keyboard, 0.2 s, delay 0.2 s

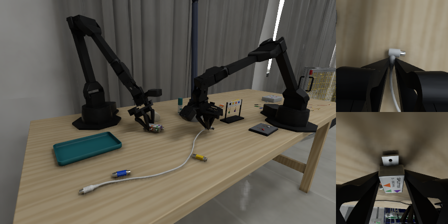R -70 275 681, 44 88 -18, 35 2 94, 35. L 170 270 667, 24 95 21, 62 2 -79, 8. Camera 294, 0 29 96, 100 -2 0

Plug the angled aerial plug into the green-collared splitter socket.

R> d2 r13 w1 q1 x5 L> a7 r17 s9 k2 q14 j3 x5
